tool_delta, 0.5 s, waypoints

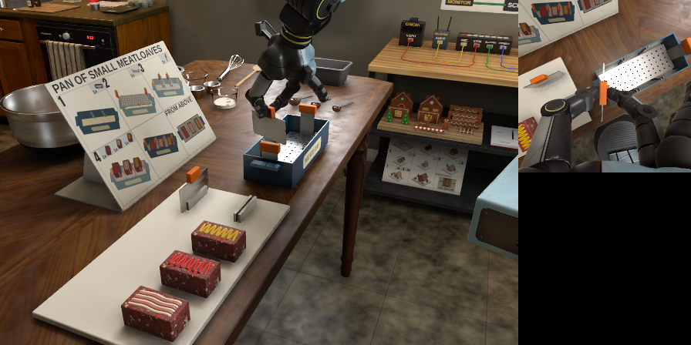R 21 364 999, -25 89 38, 80 -3 60, 8, tips 0 -20 176, 30 126 155, 0 11 177, -30 126 155. Camera 562, 0 46 89, 100 0 0

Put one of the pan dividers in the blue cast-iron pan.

R541581532524499454492t500508497i500500500m500488495r500500500
